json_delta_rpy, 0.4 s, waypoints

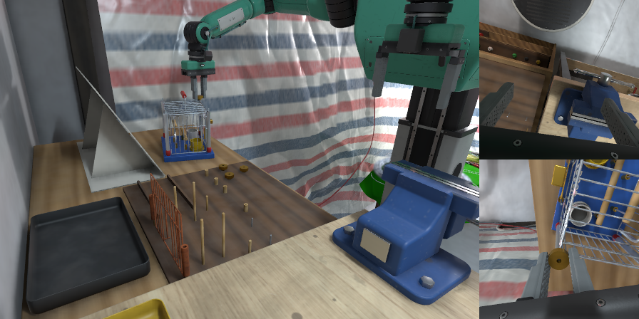R 368 -605 169, 0 -1 -100, 100 3 0, 24. L 323 100 283, 0 0 -100, 0 100 0, 110. Base. Camera 911 373 387, -55 -74 -39, -81 59 2

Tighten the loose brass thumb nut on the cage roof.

{"right": {"position": {"x": 0.2, "y": 1.2, "z": -0.4}, "rotation": {"roll": 0.3, "pitch": -0.6, "yaw": -55.4}, "grip": 0.14}, "left": {"position": {"x": 0.0, "y": 0.1, "z": -0.1}, "rotation": {"roll": -0.1, "pitch": 0.1, "yaw": 0.0}}, "base": {"forward": -0.1, "left": 0.1, "turn_left": 0.0}}
